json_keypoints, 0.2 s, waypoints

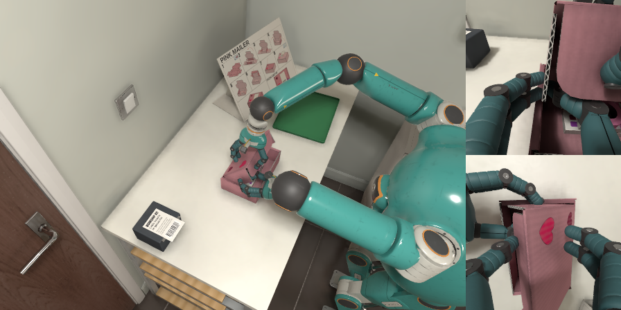R 591 41 956, 11 14 -98, 99 0 11, 56, tips 0 -39 146, 12 34 146, -12 34 147. L 582 86 892, 95 2 -31, 2 -100 0, 0, tips 0 9 144, 12 -4 145, -12 -6 147. Base. Camera 321 694 1880, 28 -56 -78, -90 -45 0
{"right": {"points": [578.0, 23.9, 1073.8, 553.1, 40.7, 951.5, 628.9, 41.0, 959.9], "thumb": [0.0, -39.3, 145.8], "index": [11.5, 34.2, 146.1], "middle": [-11.5, 34.1, 146.8]}, "left": {"points": [467.4, 84.0, 929.3, 581.7, 76.2, 892.4, 581.4, 96.2, 892.3], "thumb": [0.0, 8.7, 144.2], "index": [11.5, -4.4, 145.4], "middle": [-11.5, -5.6, 146.5]}, "base": [0.0, 0.0, 0.000]}

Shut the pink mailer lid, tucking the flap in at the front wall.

{"right": {"points": [578.1, 23.9, 1070.3, 555.5, 40.4, 947.9, 629.1, 40.7, 956.7], "thumb": [0.0, -36.3, 145.8], "index": [11.5, 34.6, 145.9], "middle": [-11.5, 34.4, 146.8]}, "left": {"points": [467.3, 84.0, 930.4, 581.4, 76.0, 892.7, 581.0, 96.0, 892.6], "thumb": [0.0, -15.6, 129.9], "index": [11.5, 12.6, 137.4], "middle": [-11.5, 20.4, 130.5]}}
